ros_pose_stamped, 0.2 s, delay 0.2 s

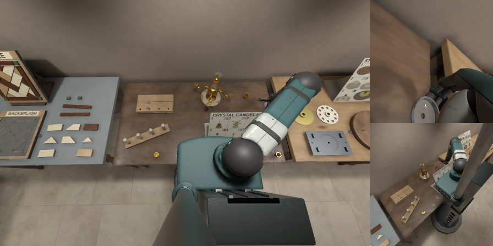R 508 -443 46, -12 -13 -98, 85 -52 -4, 50, tips 15 15 124, 25 80 125, 7 80 125. Base. Head 0 69. Camera -4 172 988, 36 0 -93, 0 -100 0
pose: {position: {x: 0.5078, y: -0.4429, z: 0.0459}, orientation: {x: 0.868, y: 0.489, z: -0.085, w: 0.026}}
gripper: {position: 0.0498}
thumb: {thumb_x: 0.0150, thumb_y: 0.0148, thumb_z: 0.1242}
index: {index_x: 0.0246, index_y: 0.0795, index_z: 0.1253}
middle: {middle_x: 0.0065, middle_y: 0.0797, middle_z: 0.1254}
base: {forward: 0.0000, left: 0.0000, turn_left: 0.000}
head: {pan: 0.000, tilt: 1.200}

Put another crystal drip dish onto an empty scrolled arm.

pose: {position: {x: 0.5154, y: -0.3782, z: 0.0887}, orientation: {x: 0.845, y: 0.527, z: -0.084, w: 0.031}}
gripper: {position: 0.0353}
thumb: {thumb_x: 0.0170, thumb_y: 0.0279, thumb_z: 0.1222}
index: {index_x: 0.0237, index_y: 0.0723, index_z: 0.1245}
middle: {middle_x: 0.0064, middle_y: 0.0726, middle_z: 0.1242}
head: {pan: 0.000, tilt: 1.198}
